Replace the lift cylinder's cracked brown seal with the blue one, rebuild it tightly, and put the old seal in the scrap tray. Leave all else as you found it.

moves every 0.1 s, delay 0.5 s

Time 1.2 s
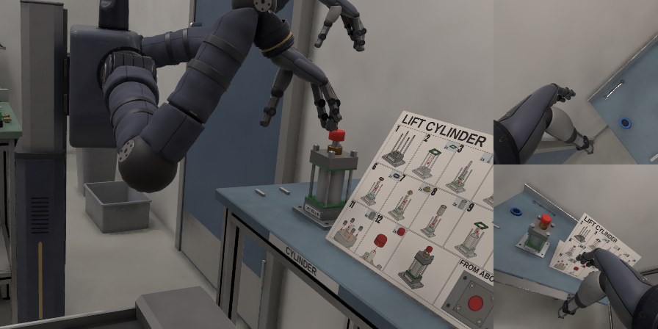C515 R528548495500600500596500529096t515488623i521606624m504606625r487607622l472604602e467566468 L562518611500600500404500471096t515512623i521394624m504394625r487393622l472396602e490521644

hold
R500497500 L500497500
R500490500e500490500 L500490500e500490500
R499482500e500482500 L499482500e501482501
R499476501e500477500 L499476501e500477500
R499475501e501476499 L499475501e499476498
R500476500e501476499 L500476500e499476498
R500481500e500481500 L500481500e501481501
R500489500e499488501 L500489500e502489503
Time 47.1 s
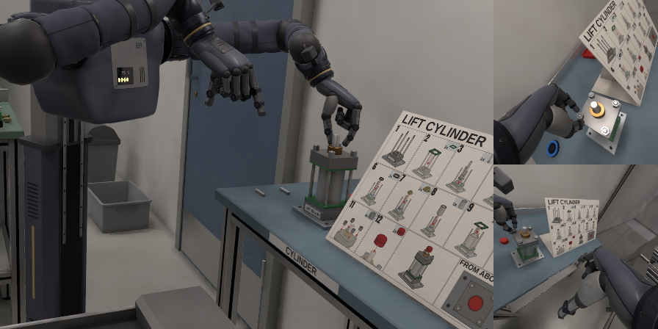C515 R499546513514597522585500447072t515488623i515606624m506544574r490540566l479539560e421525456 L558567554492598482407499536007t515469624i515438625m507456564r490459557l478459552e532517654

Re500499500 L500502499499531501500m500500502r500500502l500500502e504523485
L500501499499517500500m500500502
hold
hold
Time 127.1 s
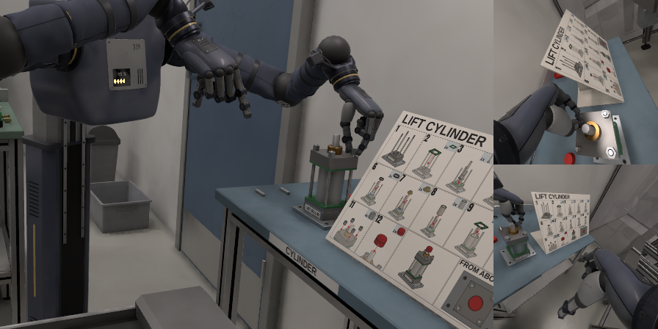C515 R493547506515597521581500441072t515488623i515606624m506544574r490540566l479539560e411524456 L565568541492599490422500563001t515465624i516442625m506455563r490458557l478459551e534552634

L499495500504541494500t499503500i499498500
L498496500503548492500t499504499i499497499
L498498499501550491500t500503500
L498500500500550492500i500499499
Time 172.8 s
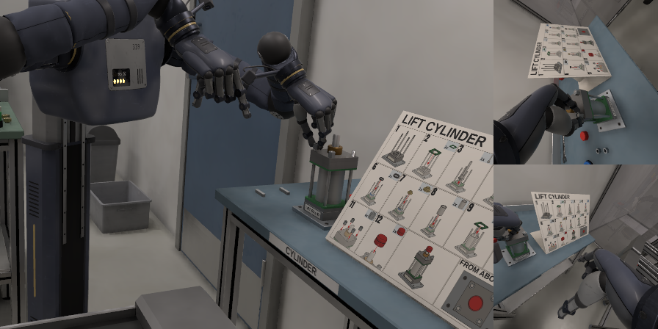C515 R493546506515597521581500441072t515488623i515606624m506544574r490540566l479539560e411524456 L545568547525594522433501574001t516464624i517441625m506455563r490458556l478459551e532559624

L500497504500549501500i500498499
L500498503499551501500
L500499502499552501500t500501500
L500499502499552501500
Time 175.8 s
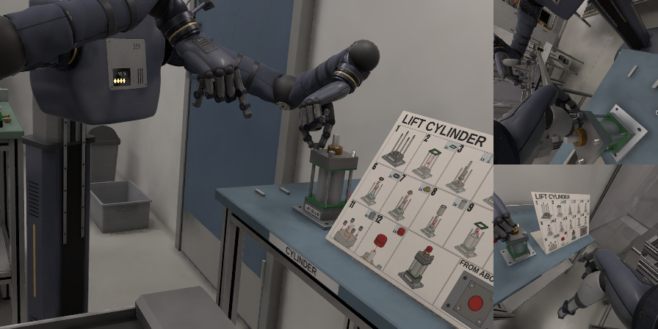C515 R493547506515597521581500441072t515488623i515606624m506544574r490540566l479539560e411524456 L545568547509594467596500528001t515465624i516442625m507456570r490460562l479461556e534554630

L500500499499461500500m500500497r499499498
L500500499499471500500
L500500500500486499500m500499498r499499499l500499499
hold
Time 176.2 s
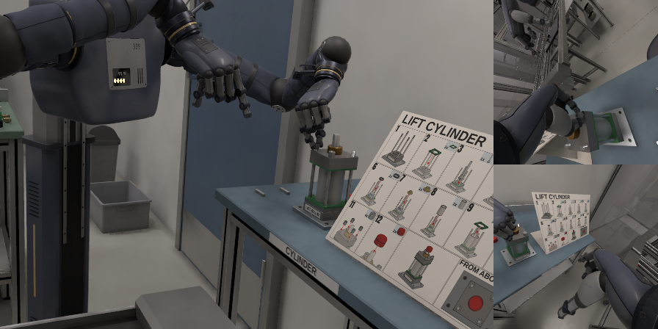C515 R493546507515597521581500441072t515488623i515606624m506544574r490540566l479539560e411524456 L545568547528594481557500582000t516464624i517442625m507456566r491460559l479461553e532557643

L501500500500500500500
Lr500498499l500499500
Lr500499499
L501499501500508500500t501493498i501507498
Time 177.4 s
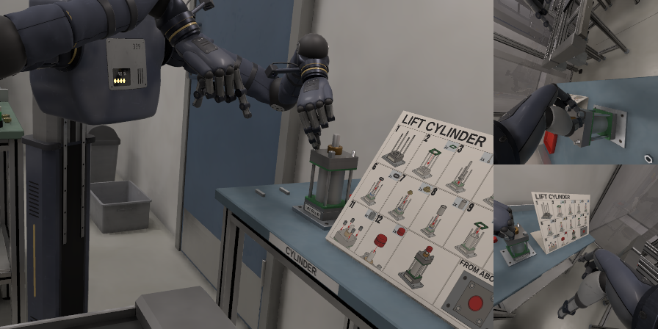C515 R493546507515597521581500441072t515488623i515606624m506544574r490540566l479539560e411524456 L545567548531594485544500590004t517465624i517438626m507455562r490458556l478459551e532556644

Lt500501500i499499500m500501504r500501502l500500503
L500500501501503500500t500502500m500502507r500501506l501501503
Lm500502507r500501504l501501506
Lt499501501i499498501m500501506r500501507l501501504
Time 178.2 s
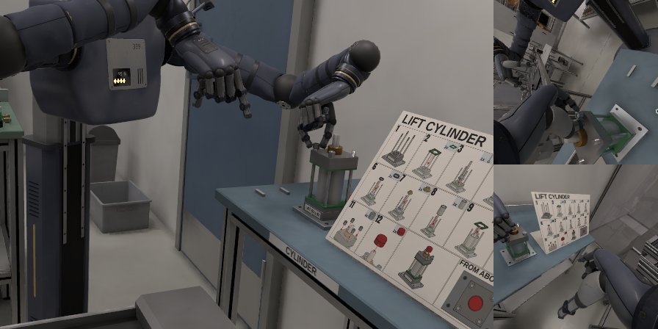C515 R493546507515597521581500441072t515488623i515606624m506544574r490540566l479539560e411524456 L545568548507594466598501521007t516469624i516437625m507457568r490459560l478460554e534552629

Lt500498499i500502499
Lt501491497i501508497m500500499r500500499l501500499
Lt501485494i502513494m500500497r500500497l501500497
Lt502481493i503517493
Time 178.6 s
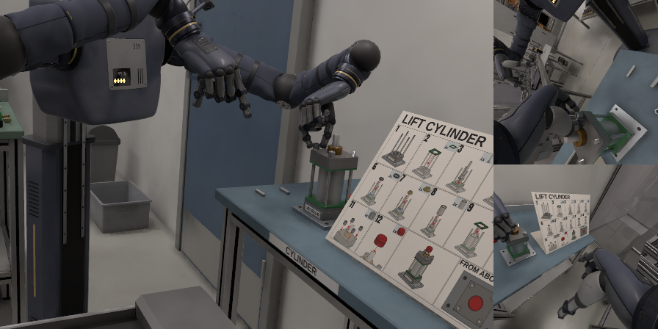C515 R493547506515597521581500441072t515488623i515606624m506544574r490540566l479539560e411524456 L545568548507594466598500521004t515467625i515439626m506457574r490460566l478461559e534552629

L499500500500488500500m500500497r500500497l501500497
L498499500500469500500m500500497r500500497l501499497
L498499500500455499500m500500497
L498500499500449500500m500500497r500500497l500500498
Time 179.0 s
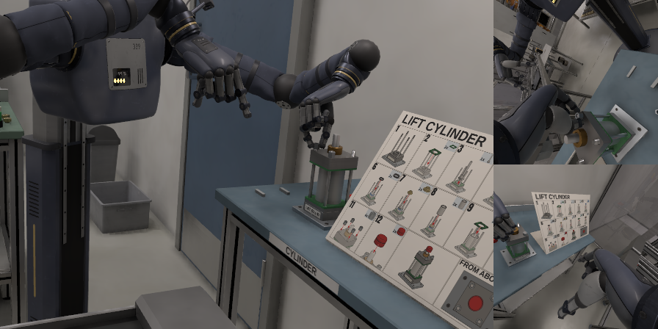C515 R493547507515597521581500441072t515488623i515606624m506544574r490540566l479539560e411524456 L545568548507594466598500521001t515465625i516441626m506457574r490460566l479461559e534552629

L499499498499447500500m500500497r500500497l500500498
L499499498499446500500e496506512
L500500497500446500500m500500497r500499498l500499498
L500500497500446500500
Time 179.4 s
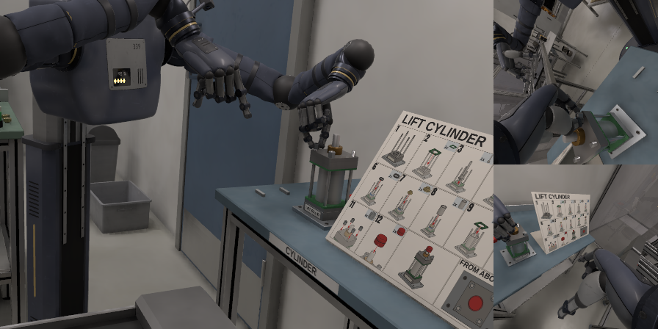C515 R493547507515597521581500441072t515488623i515606624m506544574r490540566l479539560e411524456 L545568547517594471587500550000t514464624i516442625m506456570r490460562l479461555e533555638

L501499497500445499500m500500497r500499498
L502499497500443499500
L503499498499446499500m500499498r499499499l500499499
L502499499500458499500
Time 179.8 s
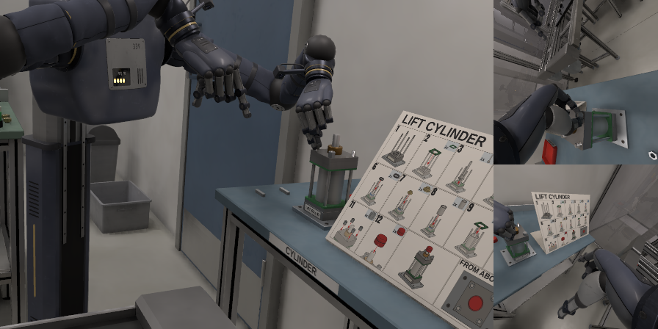C515 R493546507515597521581500441072t515488623i515606624m506544574r490540566l479539560e411524456 L545568547533594492525500597000t515464624i516441625m506456567r490460559l479460553e531558643

L502499500500473500500e499494474
L501498501500487500500m500500499r500498499l500499500e502490489
L501497501
L501495501e504490501
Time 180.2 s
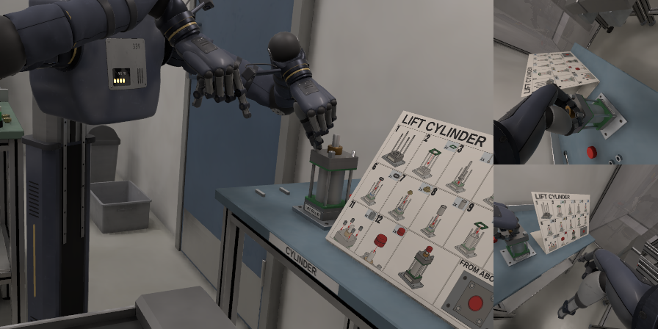C515 R493546506515597521581500441072t515488623i515606624m506544574r490540566l479539560e411524456 L545568547530594516455499589000t515463624i516441625m506456564r490459557l479460552e532558631

L501494501e505487502
L500493501e504488502
L500493500e503489500
L499493500e504488502
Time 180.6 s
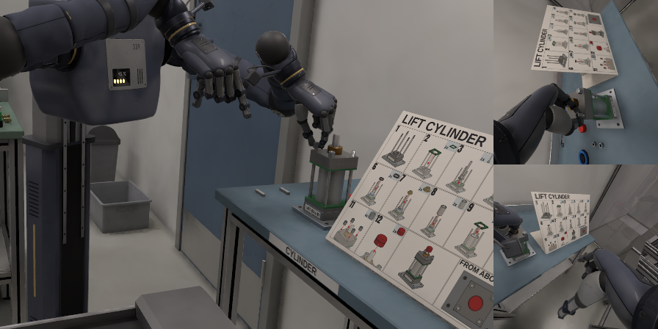C515 R493547506515597521581500441072t515488623i515606624m506544574r490540566l479539560e411524456 L545567547521594527420500561000t515464624i516441625m506455563r490458556l478459551e532556620

L500493500e503489500
Le503490502
L500498500
hold
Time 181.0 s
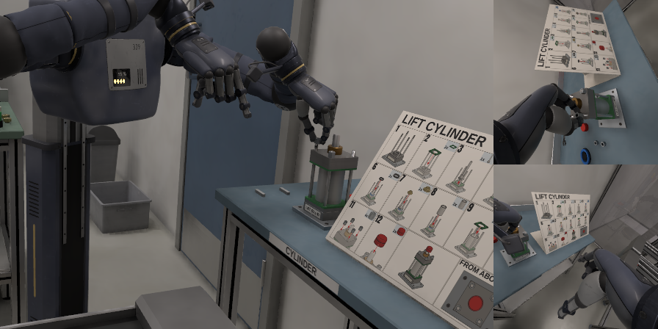C515 R493546507515597521581500441072t515488623i515606624m506544574r490540566l479539560e411524456 L545564547521594527420500560000t515464624i516441625m506455563r490457556l478458551e534551620

hold
hold
L502490504500501500500e504487507
L506482511500504500500e507476517
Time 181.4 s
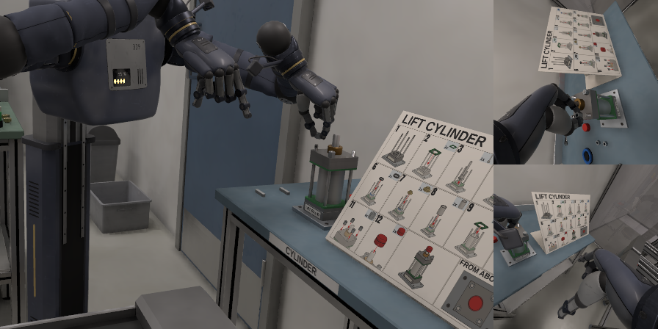C515 R493547507515597521581500441072t515488623i515606624m506544574r490540566l479539560e411524456 L545562547521594527420500561000t515464624i516441625m506455563r490457556l478458551e536546621

L515486525500509500500e507477539
L523496538500514500500e503487560
L527500545500516500500e497495569
L527501546500517501500e490501567
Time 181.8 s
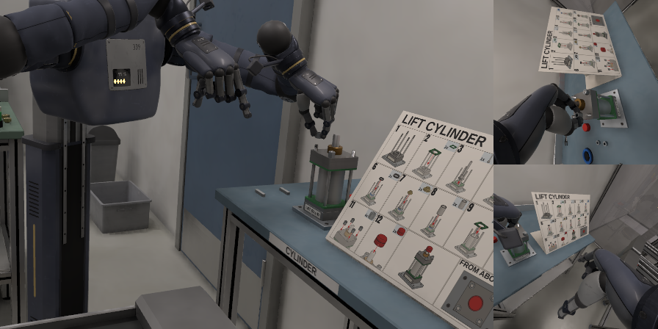C515 R493547507515597521581500441072t515488623i515606624m506544574r490540566l479539560e411524456 L545562547521594527421500561000t515464624i516441625m506455563r490457556l478458551e536546621

L527503544500517501500e485503562
L526507541500515500500
L519522532499512500500
L513537520499508500500
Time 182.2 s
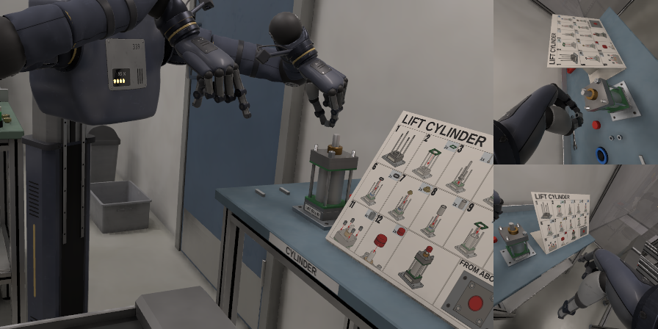C515 R493547506515597521581500441072t515488623i515606624m506544574r490540566l479539560e411524456 L553557559525594524431500572000t515464624i516441625m506455563r490457556l478458551e537538637

L506547510
L502550502
L500552499
L499552500
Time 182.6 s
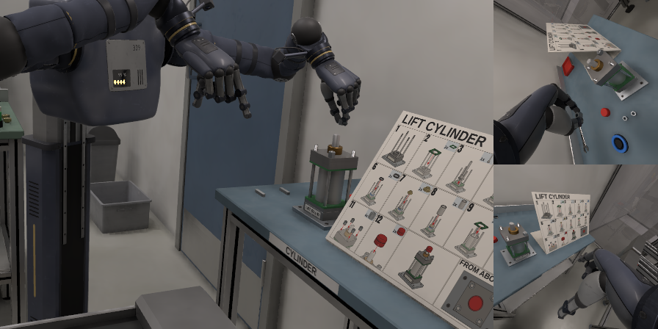C515 R493546507515597521581500441072t515488623i515606624m506544574r490540566l479539560e411524456 L564562579530594516452500588000t514464624i516441625m506455563r490457556l478458551e528539669

L499551501
L500548500
L500535500
L500521499
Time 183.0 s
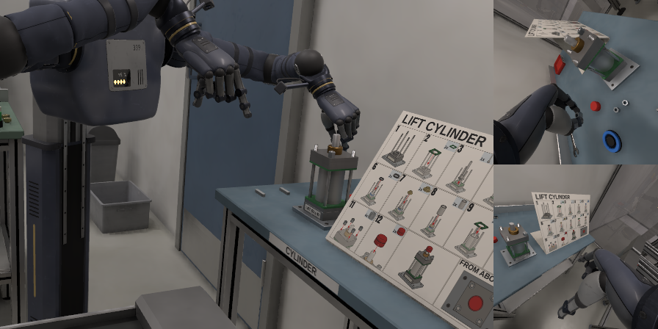C515 R493546507515597521581500441072t515488623i515606624m506544574r490540566l479539560e411524456 L566581582530594515454500589000t514464624i516441625m506455563r490457556l478458551e525543674

L500511500
L499506500
hold
L500501500
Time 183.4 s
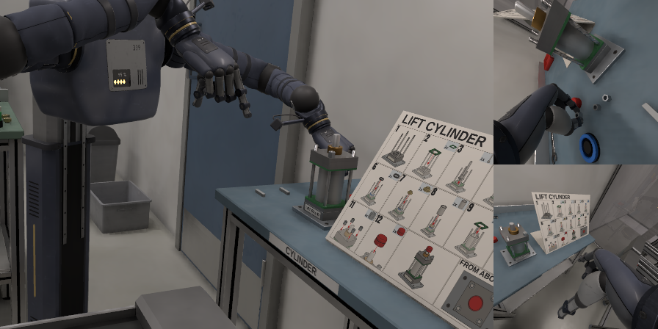C515 R493546507515597521581500441072t515488623i515606624m506544574r490540566l479539560e411524456 L566602582530594515454500589000t514464624i516441625m506455563r490457556l478458551e522550674

Lt504483494
hold
Rt500504501i500496501 Lt502487496i502513496
Rt500512501i500489501 Lt501496499i501504499
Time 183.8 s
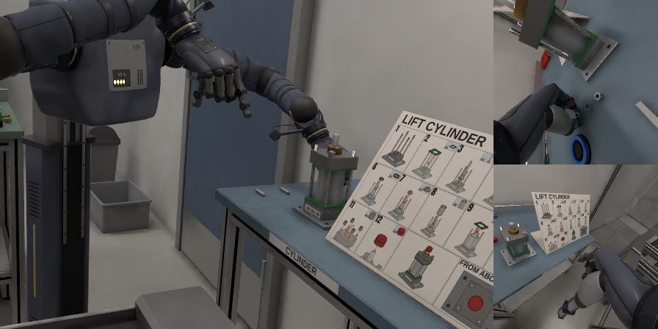C515 R493546507515597521581500441072t515488623i515606624m506544574r490540566l479539560e411524456 L566606582530594515454500589000t514464624i516441625m506455563r490457556l478458551e522553674

Ri500489501 Lt500501500i500499500
Rt500513500i500487500 Lt500502500i500498500
Rt500512500i500487500 Lt500503500i500496500
Rt500514500i500487500 Lt500504500i499495500
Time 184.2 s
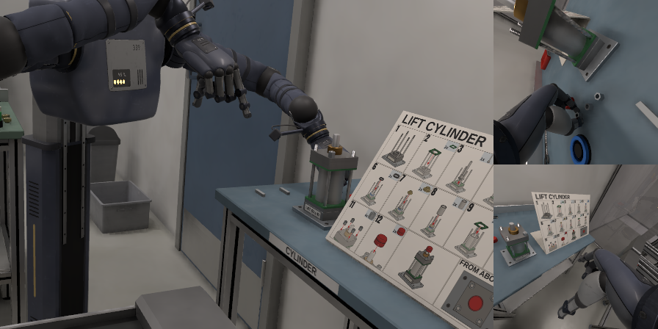C515 R493546507515597521581500441070t515489623i515604624m506544574r490540566l479539560e411524456 L566606582530594515454501589000t515464624i516441625m506455563r490457556l478458551e522553674

Rt500514500i500487500 Lt500507500i499493500m500501505r500502504l501502503
Rt500512500i500488500 Lt501507500i499492500m500501504r500501503l500501503
Rt500510500i500488500 Lt501507500i499493500m500501508r500502507l500501504
Rt500508500i500490500 Lt501505500r500500504l500501502
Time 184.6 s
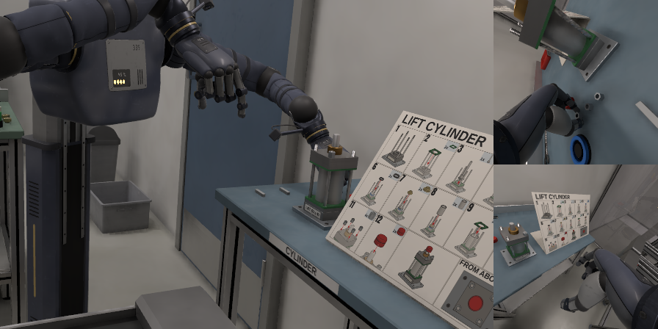C515 R493546507515597521581500441046t515505624i516587625m506544574r490540566l479539560e411524456 L566606582530594515454500589004t514466624i516440625m506455563r490457556l478458551e522553674

Rt500508500i500496500 Lt501503501i500500501m500500507r500501506l501502505
Rt500503500i499497500 Lt501494499i501504499m500500503
Rt500503500 Lt502487498i502511498m500499499r500501500l501500501
Rt500504499i500495499l500500499 Lt502481495i502516495m500500497r500500497l501499497
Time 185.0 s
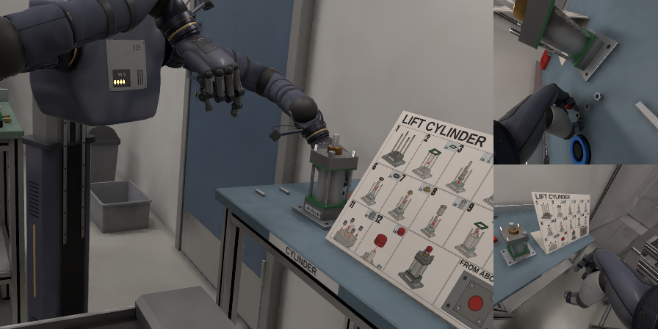C515 R493546507515597521581500441025t515519624i516574625m506543574r490540566l479539560e411524456 L566606582530594515454500589011t514471624i515433625m506456567r490458559l478459554e522553674

Rt501515496i502484496m500500498r500500498l500500498 Lm500500497
Rt500504499i501495499m500501500r500500499l500501500 L500500500t501493498i501506498m500500497r500500497
Rt501510497i502490497m500500498r500500498l500501498 L500498500t500503501i500497501m500500497r500500497l500500498
Rt499493502i498509502m500500502r500500501l500500501 L500486501m500500497l500500498
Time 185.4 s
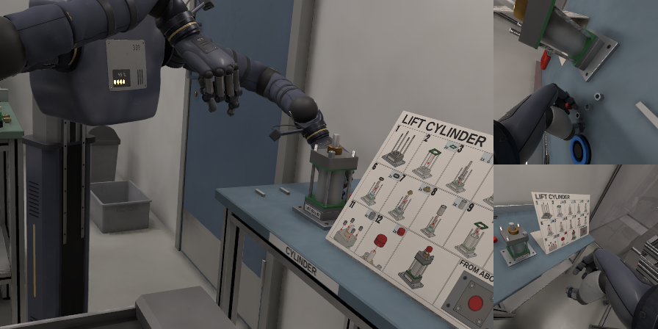C515 R493546507515597521581500441014t515526624i515567625m506543574r490540566l479539560e411524456 L566606582530594515454500589011t515471624i515433625m506457573r490459565l479461559e522553674

R502500501500501500500t499493502 L501472502499500502500i499497501r500499498l500499498
R511502505500505499500 L503459504498500506500t500503501i500500501m500499499l500499500e503479505
R522505510501509498500i500504501 L505450506496500509500t499507501i499498501m500500506r500500506l500501505
R533508516501514498500 L507447508495500510500i499498501r500501506
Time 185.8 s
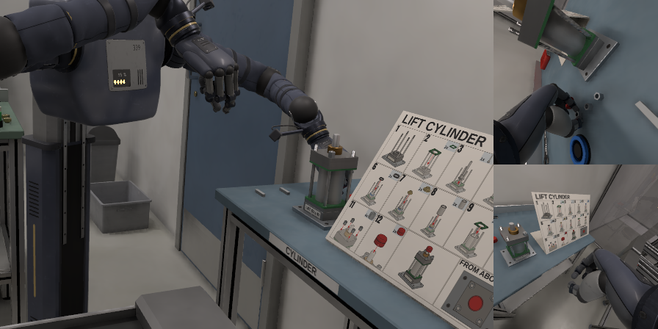C515 R493546507515597521581500441000t516535622i516557623m506544573r490540565l479539559e411524456 L566606582530594515454500589000t515463622i516439623m506456569r490460562l479460555e522553674

R541510519501517497500 L507447508495500511500
R545510520501518497500 L507447508495500511500m500500502r500500502l500500502
R544510520502519497500 L506449507495501511500m500500502
R543510520502519496500 L504456506496501509500
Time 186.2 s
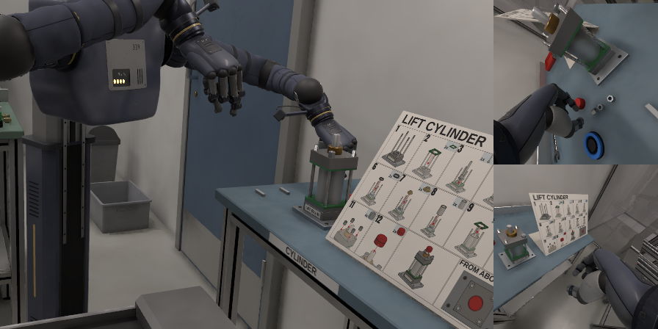C515 R496547508517596520578499437010t515529624i515564625m506544575r490540566l478539559e414524456 L566593583525596513454500589006t515467624i516436625m507456567r490459559l479459554e522548675

R543510520501518496500 L503465505497500507500
R544510520501518497500e543493539 L502478503498500505500
R544510520501519497500e539488541 L502489501499500503500e502496498
R544509520501519496500e536494544 L501495501
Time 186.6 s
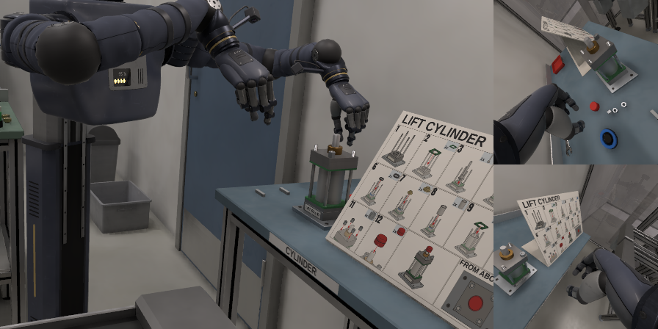C515 R517552518527595517556499417011t515528624i516565625m506544575r490540566l478539560e441525468 L569567586508600504455500589012t515472624i515434626m507457573r490460566l478461559e523538677

R542510520501518496500e532495546
R533512515501514497500e524494540 Le500502500
R523512510501510498500e515499529
R511511504e507504514
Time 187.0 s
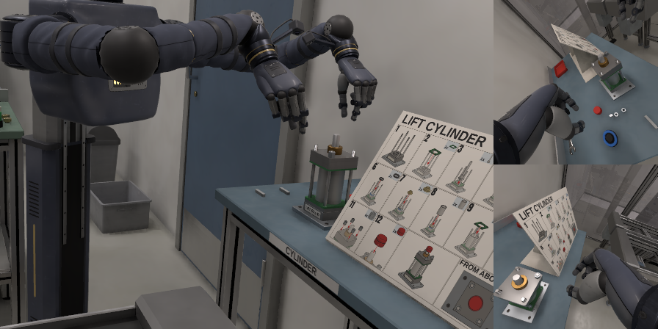C515 R534556526534593511535499406011t515528624i516565625m506544575r490540566l478539560e455524481 L569557588500600500455500589012t515472624i515434626m507457574r490460566l478461559e525537676

R503508501500501499500
R499504499500500499500
R499501500
R500500500 L500500500
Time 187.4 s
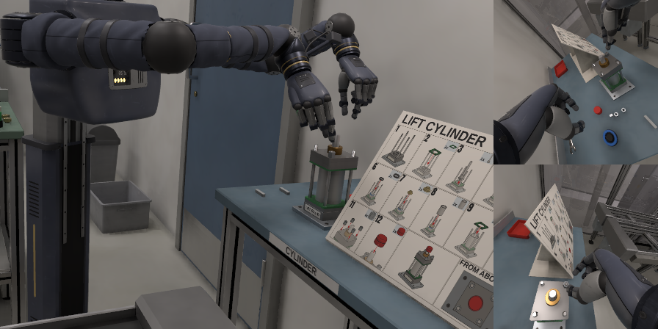C515 R550561534539592504511499401011t515528624i516565625m506544575r490540566l478539560e468521501 L569556588500600500455500589012t515472624i515434626m507457574r490460566l478461559e525535676

hold
hold
hold
hold
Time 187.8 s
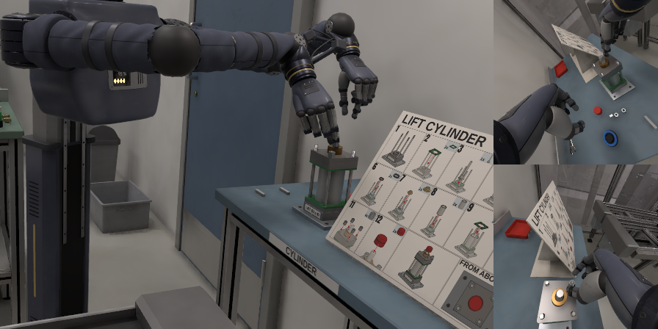C515 R551563534540591503508500400011t515528624i516565625m506544575r490540566l478539560e470523505 L569556588500600500455500589012t515472624i515434626m507457574r490460566l478461559e525535676

hold
R500504500
R500508500
R500509499
R500509499
R499507500
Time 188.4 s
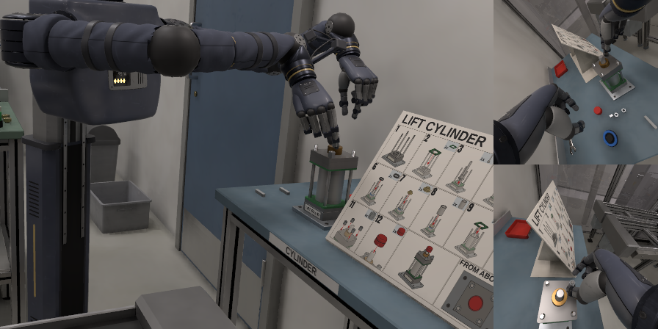C515 R552563534541591503509500400011t515528624i516565625m506544575r490540566l478539560e470523504 L569556588500600500455500589012t515472624i515434626m507457574r490460566l478461559e525536676

R499504500
R500502500
hold
hold
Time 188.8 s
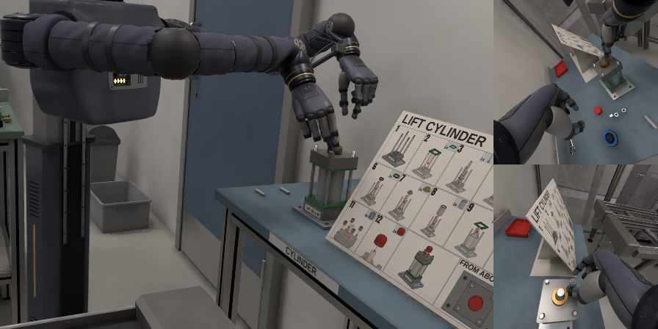C515 R552567534541591503509500400011t515528624i516565625m506544575r490540566l478539560e470525504 L569556588500600500455500589012t515472624i515434626m507457574r490460566l478461559e525535676

hold
Rt501505500i500495500
hold
Rt500505500i500495500
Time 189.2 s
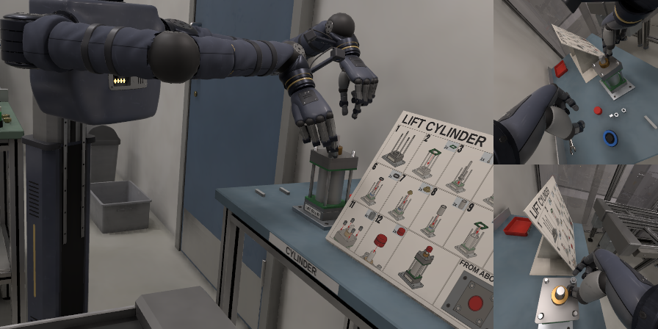C515 R552568534541591503509500400011t515528624i516565625m506544575r490540566l478539560e470526504 L569556588500600500455500589012t515472624i515434626m507457574r490460566l478461559e525536676

Rt500504500i500495500
Rt500504500i501495500
Rt500502499i500496499m500500499
Rt501508497i502491496m500500497r500500498l501500498
Rt501513495i502486494r500500497
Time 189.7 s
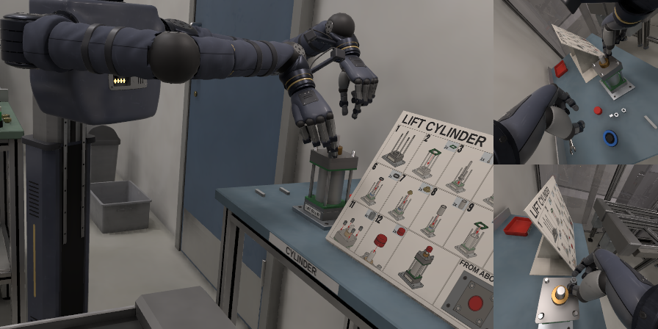C515 R552568534540591503509500400005t515533624i516561626m506544575r490540566l478539560e470526504 L569556588500600500455500589012t515472624i515434626m507457574r490460566l478461559e525536676

R500500500500490502500t501515495i502485494m500500497l501501497
R501499499499471504500i502486495m500500497r500500497e486494474
R501498498498455506500t501514495i502485494m500500497r500500497l501500497 Le500501500
R501498498497447507500i503485494m500500497l500500498
R502499498495446506500t502515495i503484494m500500497r500500497l500500498
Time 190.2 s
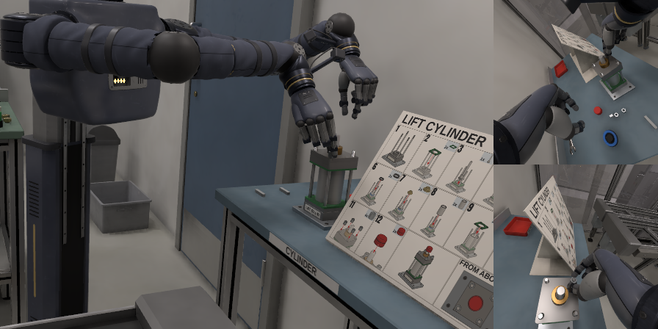C515 R552568534541591503509500400002t515534624i516559626m506544574r490540565l479539559e470526504 L569556588500600500455500589012t515472624i515434626m507457574r490460566l478461559e525536676

R502499499494449505500m500500497l500500498e481499477
R502499500494453504500t501515495m500500497r500501497l500501498
R502499500495456502500m500500497l500501498e492503491
R502499500495457501500
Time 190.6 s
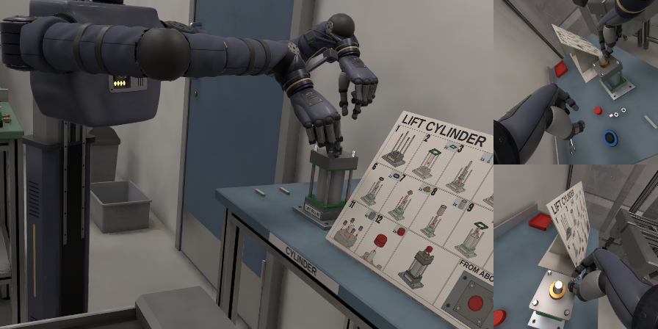C515 R552568534528594518554500416001t515535624i516558625m506544569r490540561l479540555e463523491 L569556588500600500455500589012t515472624i515434626m507457574r490460566l478461559e525536675

R501499500494458500500m500501497r500501499l500501499
R501499501494458498500
R501499501494458498500
R501499501496467498500t501516494i502486494r499501499l500501499
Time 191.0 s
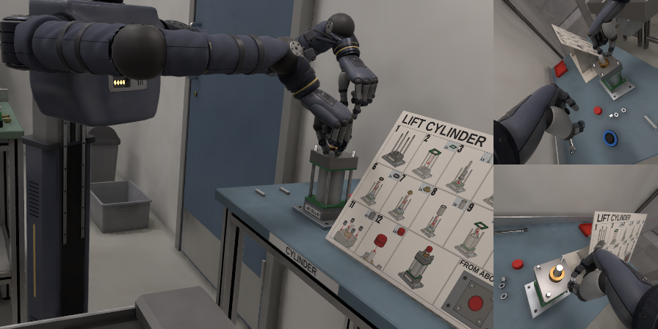C515 R552569534505598521597500475001t516535624i517558625m506544566r490541558l479540553e458524484 L569556588500600500455500589012t515472624i515434626m507457574r490460566l478461559e525536675

R501499500498483499500
hold
R501499500500500500500
hold
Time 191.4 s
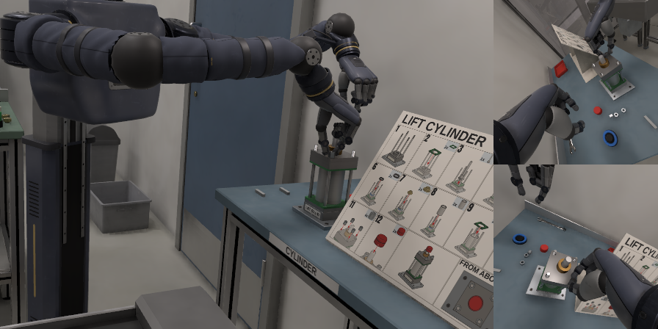C515 R552568534495599514595500530001t516535624i517557625m506545563r490541557l478541552e459527486 L569556588500600500455500589012t515472624i515434626m507457574r490460566l478461559e525535676

hold
R500498499501512501500t500509498i501493498
R500498498503525501500t500501500i500500501
R500497498505534501500t500498500i500501500e490487486
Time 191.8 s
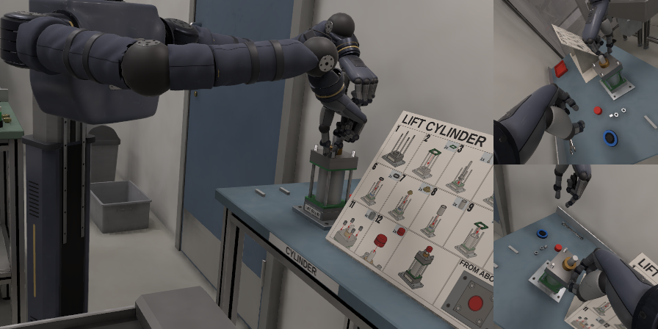C515 R552568534494599508582500558002t517534624i517557624m506545563r489542556l478542551e462530490 L569556588500600500455500589012t515472624i515434626m507457574r490460566l478461559e525535676

R499496498506539501500t500497500i500503500
R499497498506541501500i500502499
R498500499506542500500
R498500500506543499500i499501500m500500501r500500501l500499501
R498500501506545497500t499499500i499502500m500499505r500500503l501498503
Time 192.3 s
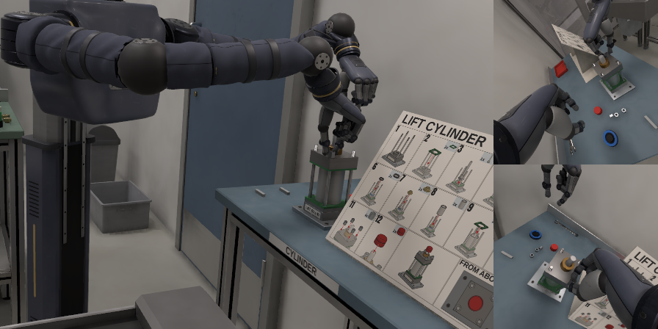C515 R552568534495599512591500542002t517534624i517557625m506545562r489542556l478542551e460529487 L569556588500600500455500589012t515472624i515434626m507457574r490460566l478461559e525535676

R498500501506547496500i499503501m500499504r500499503l501498506
R498502501506548495500m500499507r500498507l501499503
R498503502505550494500t499499500m500500503l501498503
R498504503503551494500m500500502r500500504l501499503e525504539
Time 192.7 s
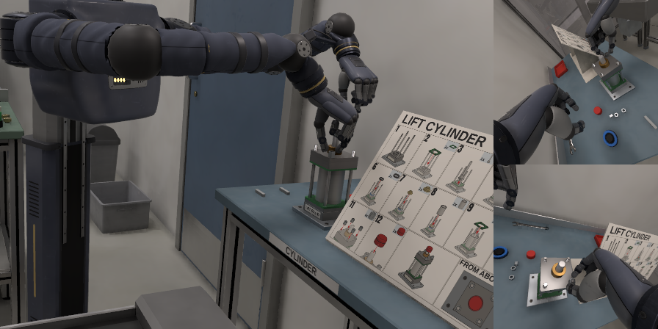C515 R552567534506597522597500475006t517531624i517560625m506545562r489542556l478542551e458522484 L569556588500600500455500589012t515472624i515434626m507457574r490460566l478461559e525535676

R498504504502546494500m500500502r500500502e524502542
R499502503501527497500i500501500r500500502e514501527
R499501501500509500500m500500502l500500502
Rm500500502
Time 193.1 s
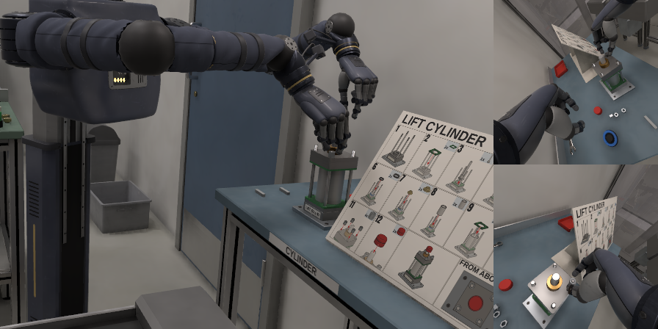C515 R552567534528594519558500418008t516530624i515563626m506544569r490540562l478540556e464522493 L569556588500600500455500589012t515472624i515434626m507457574r490460566l478461559e525535676

Rm500500502l500500501
R500500500500500500500m500500502
R500500501i500498500m500500502
Rt500505500i500494500
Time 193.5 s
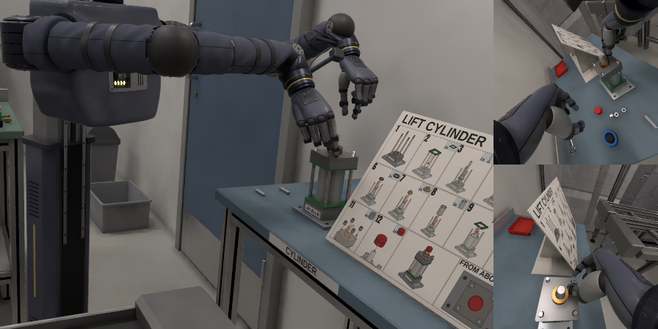C515 R552568534541591504510500401008t515530624i515563626m507544571r490540565l479539558e470523504 L570556588500600500455500589012t515472624i515434626m507457574r490460566l478461559e525537675

hold
Ri500494500
Rt500504500i500498499
Rt500504499i501494498
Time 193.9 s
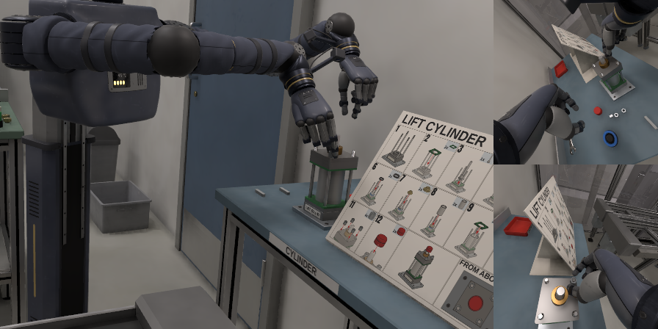C515 R552568534541591503509500400009t515530624i516564626m507543573r490540566l479539560e470523504 L569556588500600500455500589012t515472624i515434626m507457574r490460566l478461559e525536675

Rt501510497i502488496m500500497r500500498l500501498
Rt502516494i503482493r500500497l501500497
Ri503482493m500500497l501501497
R500500499500488502500t502516494i503482493m500500497r500500497l501501497
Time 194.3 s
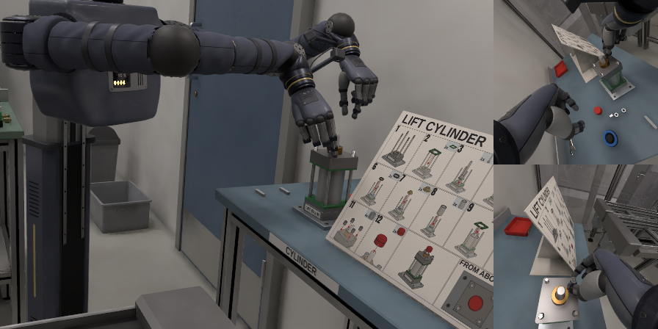C515 R552568534541591503509500400003t515533625i515560626m507543574r490540566l479539560e470523504 L569556588500600500455500589012t515472624i515434626m507457574r490460566l478461559e525536675

R501499498499469505500m500500497r500500497
R501499498498455506500m500500497l500500498
R502499498496447507500m500500497r500500497l500500498e475496463
R502499499495446506500
R502499500495449505500m500500497r500501497l500501498e481496477
R502500500495453503500
